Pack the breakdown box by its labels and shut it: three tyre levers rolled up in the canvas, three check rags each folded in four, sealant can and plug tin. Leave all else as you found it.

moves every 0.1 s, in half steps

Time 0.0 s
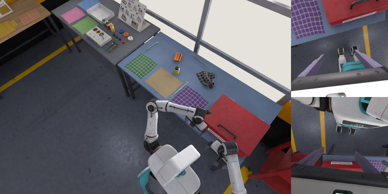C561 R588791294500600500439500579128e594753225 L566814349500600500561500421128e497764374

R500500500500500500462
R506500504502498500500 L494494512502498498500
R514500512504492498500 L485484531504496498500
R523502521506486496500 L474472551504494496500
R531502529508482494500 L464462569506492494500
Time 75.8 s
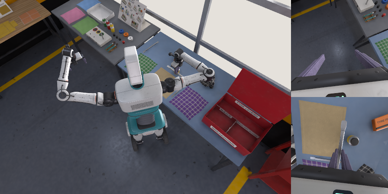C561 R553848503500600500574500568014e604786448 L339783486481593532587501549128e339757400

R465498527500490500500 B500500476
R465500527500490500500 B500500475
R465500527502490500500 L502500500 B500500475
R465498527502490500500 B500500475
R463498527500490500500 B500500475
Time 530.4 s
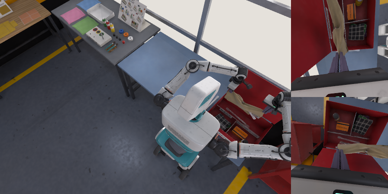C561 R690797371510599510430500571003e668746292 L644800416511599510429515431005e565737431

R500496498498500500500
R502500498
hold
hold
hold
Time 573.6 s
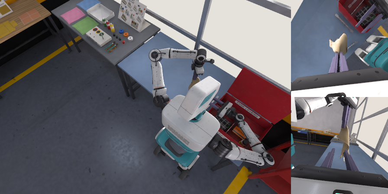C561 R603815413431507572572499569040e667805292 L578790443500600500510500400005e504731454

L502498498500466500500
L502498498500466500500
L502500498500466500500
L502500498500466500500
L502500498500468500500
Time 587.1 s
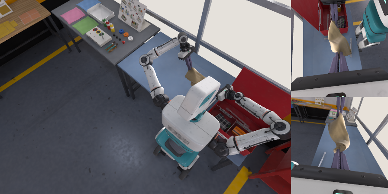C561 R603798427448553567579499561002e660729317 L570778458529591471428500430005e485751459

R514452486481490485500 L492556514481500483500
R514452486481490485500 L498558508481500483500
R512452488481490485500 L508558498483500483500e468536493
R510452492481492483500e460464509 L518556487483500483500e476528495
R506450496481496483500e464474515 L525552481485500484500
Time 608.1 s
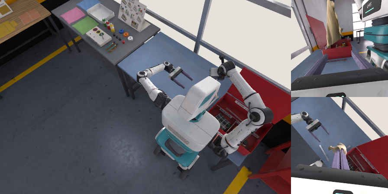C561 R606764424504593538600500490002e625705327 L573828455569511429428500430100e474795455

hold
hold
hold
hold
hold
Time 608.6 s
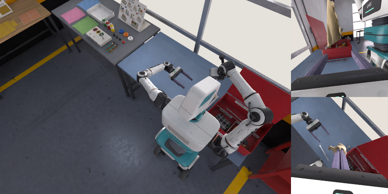C561 R606764424504593538600500490002e625705327 L573828455569511429428500430100e474795455

hold
hold
hold
hold
hold
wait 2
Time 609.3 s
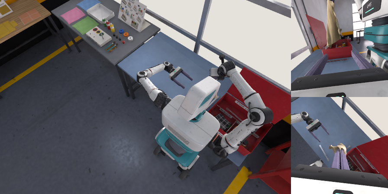C561 R606764424504593538600500490002e625705327 L573828455569511429428500430100e474795455

R500500500500508500500e502502506 L502498498498498500460
R500500500498518502500e500504510 L506496496498496500460e494504494
R500500500498526502500 L508496494500496500460e492504494
R500500502498530500500e482498513 L510494494502496500500e492502494
R500498500498534500500e485500517 L512492494500494500462e490500494
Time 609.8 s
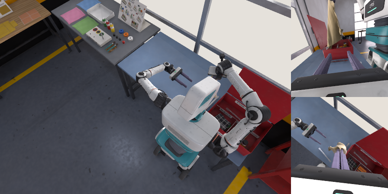C561 R606764424511593535595500470002e623705329 L575826454572511431431500428060e472795454

R500500500498534500500 L512494494500494500500e490498494
R502500500498534500500 L512494494500494498500e490502492
R500500500498534500500e481500519 L512494492500494500500
R500500500498534502500 L512494492500494500500
R502500500498534502500 L512494494500494500500
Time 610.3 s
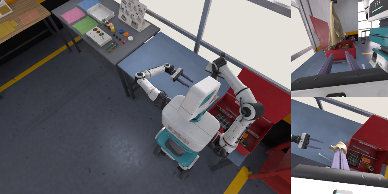C561 R606764424520594528580501440002e618705334 L578825451576511436435500424050e470795453

R500500500498532500500e479502519 L512494492500494500500e490502492
R498500500498532500500e487506522 L510494492500494500500e490504492
R500500500498534502500e491510524 L512494494500494500500e492502494
R502500500498534502500 L512494494500494500500e492500494
R500500500500534500500 L512494492500494500500
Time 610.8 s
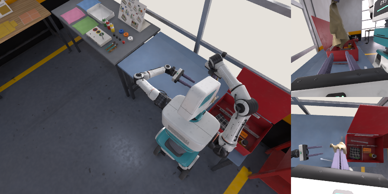C561 R606764424525595519560500420002e613706340 L581823449579511440439500421050e467795451

R498500500500534500500e485508521 L512492492500494500500
R500500500500532502500 L512494492500494500500
R502500500498532502500e491512524 L512494494500494500500e494502494
R502500498498534502500 L512494494500494500500e494506494
R500500500500534500500 L510494492500494500500e494504494
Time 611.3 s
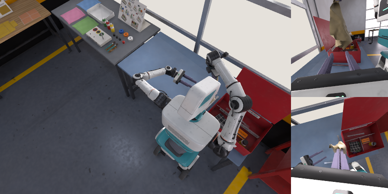C561 R606764424529595509528500404002e609709346 L585821447583511445444500417050e466795450

R500500500500530500500 L510494494500494498500e494498496
R498500500500528502500 L510496494e496498498
R500500500500522502500 L508496496500496500500e498500498
R500500500500516500500 L506496498
L502498498
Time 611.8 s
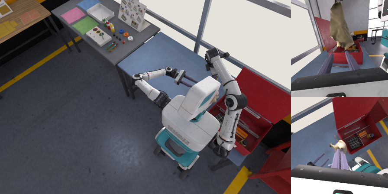C561 R606764424530595503508501400002e605711350 L587820446585511448447500415050e464794449

R500500500500502500500
R500500500
hold
hold
hold
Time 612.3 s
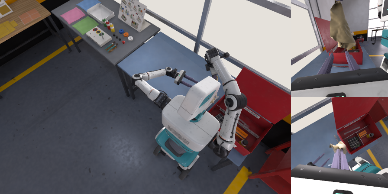C561 R606764424530596503508501400002e605711351 L587820446585511448447500415050e464794449

hold
hold
hold
hold
hold
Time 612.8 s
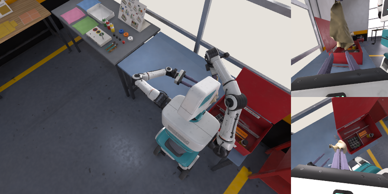C561 R606764424530595503508501400002e605711351 L587820446585511448447500415050e464794449

hold
hold
hold
hold
hold
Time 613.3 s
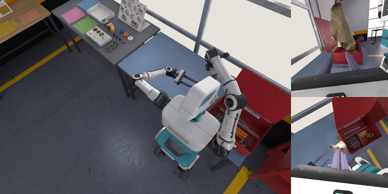C561 R606764424530595503508501400002e605711351 L587820446585511448447500415050e465794449

hold
hold
hold
hold
hold
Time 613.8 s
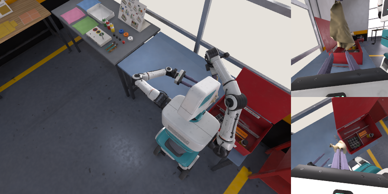C561 R606764424530595503508501400002e605711351 L587820446585511448447500415050e465794449

hold
hold
hold
hold
hold
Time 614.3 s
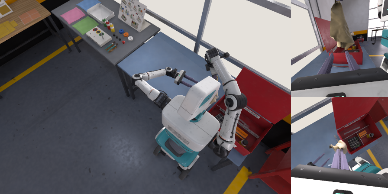C561 R606764424530595503508501400002e605711351 L587820446585511448447500415050e465794449

hold
hold
hold
hold
hold
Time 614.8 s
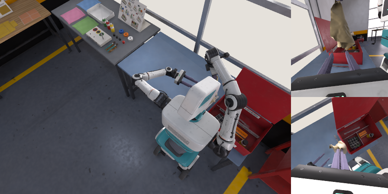C561 R606764424530595503508501400002e605711351 L587820446585511448447500415050e465794449

hold
hold
hold
hold
hold
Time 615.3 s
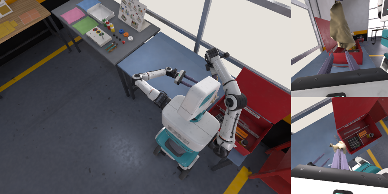C561 R606764424530595503508501400002e605711351 L587820446585511448447500415050e465794449

hold
hold
hold
hold
hold
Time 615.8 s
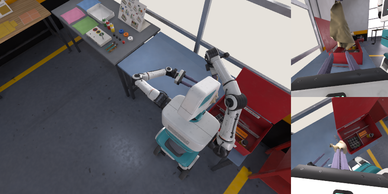C561 R606764424530595503508501400002e605711351 L587820446585511448447500415050e465794449

hold
hold
hold
hold
hold
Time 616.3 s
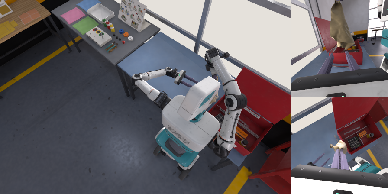C561 R606764424530595503508501400002e605711351 L587820446585511448447500415050e465794449

hold
hold
hold
L506498492500498498488
L513494484498496498500
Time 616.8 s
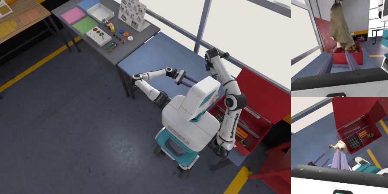C561 R606764424530595503508501400002e605711351 L588820444585510448448500414050e464794449

L521492475498496496500e500516494
L527490471498494494500e502528490
L529490469496494494500e502530490
L529488469496494496500e504532490
L531490471498496496500e510538490
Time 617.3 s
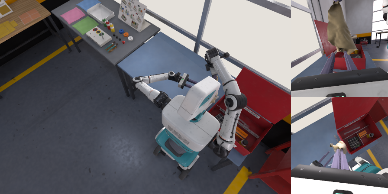C561 R606764424530596503508501400002e605711351 L595817436588505453453500412038e465801447

L533494473e516540491
L537498477500498498500e524540495
L537500479e526540497
L535502481e528538497
L531502483e526532497
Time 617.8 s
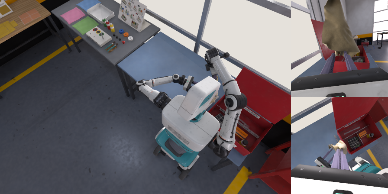C561 R606764424530595503508501400002e605711351 L605817430588503453453500412038e471812445

L526500487e522520499
L520500491
L510500496
hold
hold
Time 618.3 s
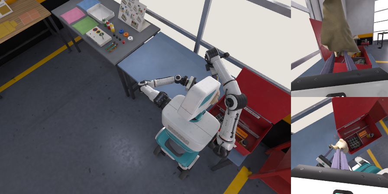C561 R606764424530595503508501400002e605711350 L609817429588504454453500411038e475815445

hold
hold
hold
hold
hold
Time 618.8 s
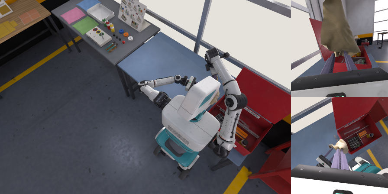C561 R606764424530595503508501400002e605711350 L609817429588504454454500411038e475815445

hold
hold
hold
hold
hold
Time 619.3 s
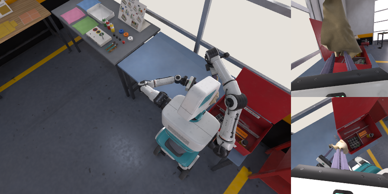C561 R606764424530595503508501400002e605711350 L609817429588504454454500411038e475815445

hold
hold
hold
hold
hold
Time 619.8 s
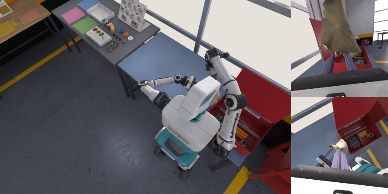C561 R606764424530595503508501400002e605711350 L609817429588504454454500411038e475815445

hold
hold
hold
hold
hold
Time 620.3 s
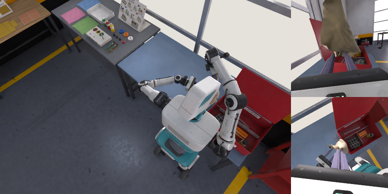C561 R606764424530595503508501400002e605711350 L609817429588504454454500411038e475815445

hold
hold
hold
hold
hold
hold
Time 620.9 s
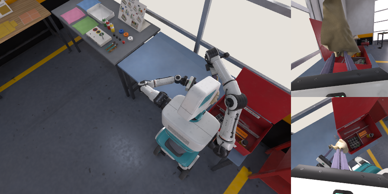C561 R606764424530595503508501400002e605711350 L609817429588504454454500411038e475815445

hold
hold
hold
hold
L502502500506500498492
L504504502514500494500
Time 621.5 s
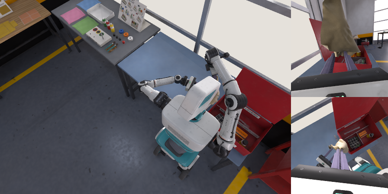C561 R606764424530595503508501400002e605711350 L609817429588504454453502412038e475815445

L506502502516500491500
L504502502516500491500
L504502502516500491500
L504502502516500491500
hold
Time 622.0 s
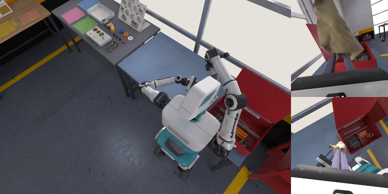C561 R606764424530595503508501400002e605711350 L610817429589503454454520413030e477818444

hold
hold
hold
hold
hold
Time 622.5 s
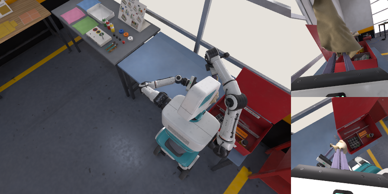C561 R606764424530595503508501400002e605711350 L610818429589503454454520413030e477819444

hold
hold
hold
hold
hold
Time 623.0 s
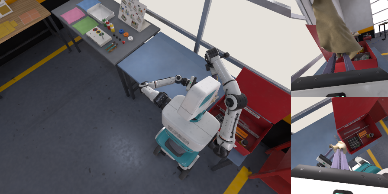C561 R606764424530595503508501400002e605711350 L610818429589503454454520413030e477819444

hold
hold
hold
hold
hold
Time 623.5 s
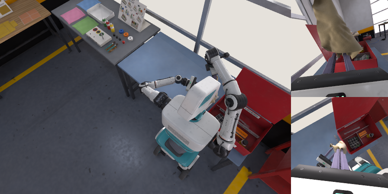C561 R606764424530595503508501400002e605711350 L610818429589503454454520413030e477819444

hold
hold
hold
hold
hold
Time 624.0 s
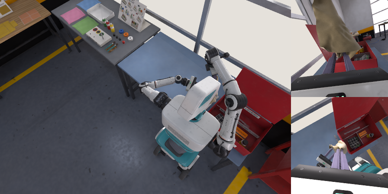C561 R606764424530595503508501400002e605711350 L610818429589503454454520413030e477819444

hold
hold
hold
hold
hold
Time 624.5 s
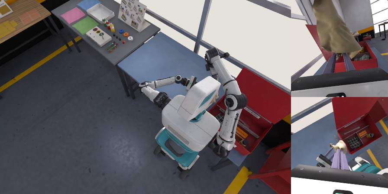C561 R606764424530595503508501400002e605711350 L610818429589503454454520413030e477819444

hold
hold
hold
hold
hold
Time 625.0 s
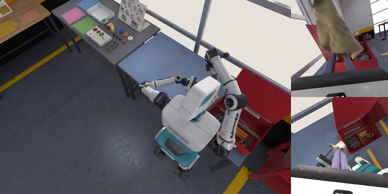C561 R606764424530595503508501400002e605711350 L610818429589503454454520413030e477819444

hold
hold
hold
hold
hold
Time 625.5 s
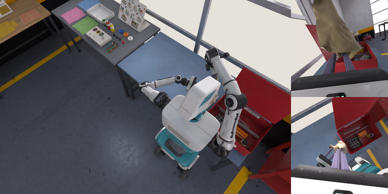C561 R606764424530595503508501400002e605711350 L610818429589503454454520413030e477819444

hold
hold
hold
hold
hold
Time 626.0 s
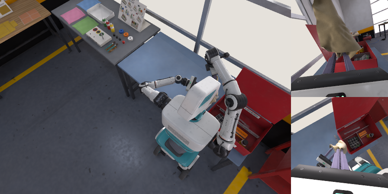C561 R606764424530595503508501400002e605711350 L610818429589503454454520413030e477819444

hold
hold
hold
hold
L502502500502500500470
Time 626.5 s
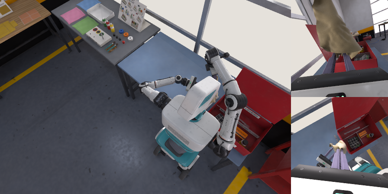C561 R606764424530595503508501400002e605711350 L610818429589503454454520413030e477819444

hold
L500500500
hold
hold
hold
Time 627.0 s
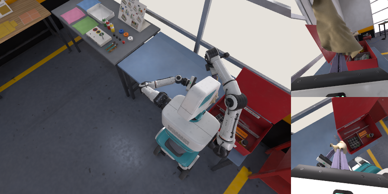C561 R606764424530595503508501400002e605711350 L610818429589504454454521413002e477819444

hold
hold
hold
hold
hold
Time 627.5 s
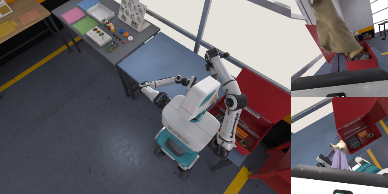C561 R606764424530595503508501400002e605711350 L610818429589504454454521413002e477818444

hold
hold
hold
hold
R502504500500492500500 L494498506500500504500
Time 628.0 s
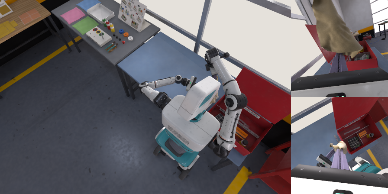C561 R606764424530595503508501400002e605711350 L610818429589504454454521413002e477818444

R504506500500484500500 L486498512502502508500
R504510500500474500500 L481498519504504512500
R506512500500468500500 L477498525505504516500
R506512500500466500500 L475496527505506516500
R506514500498466500500 L475496527505506516500e491458520
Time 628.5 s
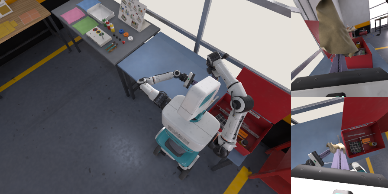C561 R607767424528595510532501405002e611709346 L605817435586516452449518416002e474810448

R506514500498464500500 L475496527505504516500
R506512500500464500500 L473496527505504518500
R504512500500464500500 L473496525505506518500
R504514500500466500500 L475496525505506516500
R506514500500466502500 L475496527505506516500
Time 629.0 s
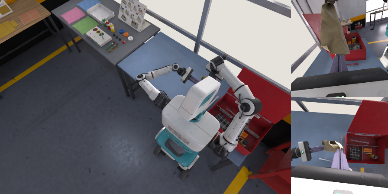C561 R609771424523595519564500423002e620709342 L597816443579533449442513419002e473800452

R506512500500464502500 L475494527507504518500
R504512500500464500500 L475492525507504518500
R504514500498466500500 L475488525507504518500
R502514502498466500500 L475486523509504518500
R504514502498464500500e526510493 L475484523509504518500
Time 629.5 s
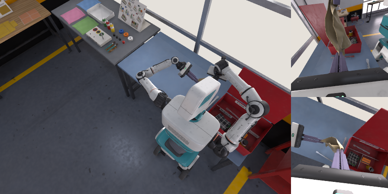C561 R610775424515596524586499449002e629712339 L590813450571549449438509422002e474795455

R502512500500464500500 L475484521509504518500
R502514498498466502500 L477482521509504518500
R502514500498466502500 L477482521509504518500
R504514502498466500500 L477482523509504518500
R502512500498464500500 L477482523509504518500
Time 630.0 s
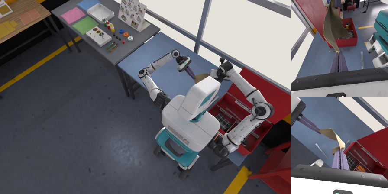C561 R610779424506596526598499481002e637716338 L583808456559564451434504425002e479791458

R502512498498464500500 L477482523509504518500
R504514498500466500500 L477480521511504518500
R504514500500466500500 L477480521511504518500
R502512500498466502500 L477478521511504518500
R500512500498466500500 L481476517513504518500
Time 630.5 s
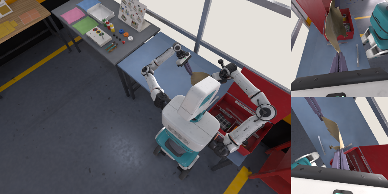C561 R611782424496597526599500514002e644722339 L577802462546578457431500428002e486787462

R502510500500464500500 L482474515517502517500
R502510498500464500500 L484474511517502517500e524470511
R500510498500466500500 L486474510515502518500e526464511
R500512500500466500500 L486474510517502517500e522458509
R502512500500464500500 L486472510517502517500e520458507
